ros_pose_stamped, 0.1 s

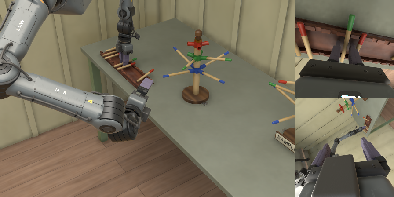R 309 -307 410, 11 98 -18, -33 -14 -93, 94. L 67 500 26, -8 -7 -99, 65 -76 0, 27. Base. Camera 494 -1316 1156, -13 79 -59, 99 14 -3
right_pose: {position: {x: 0.3087, y: -0.3073, z: 0.4105}, orientation: {x: -0.750, y: 0.165, z: 0.068, w: 0.637}}
right_gripper: {position: 0.0940}
left_pose: {position: {x: 0.0668, y: 0.4996, z: 0.0256}, orientation: {x: 0.936, y: 0.348, z: -0.051, w: 0.018}}
left_gripper: {position: 0.0267}
base: {forward: 0.0000, left: 0.0000, turn_left: 0.000}

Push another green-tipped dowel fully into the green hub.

left_pose: {position: {x: 0.0671, y: 0.4995, z: 0.0257}, orientation: {x: 0.936, y: 0.348, z: -0.051, w: 0.018}}
left_gripper: {position: 0.0000}
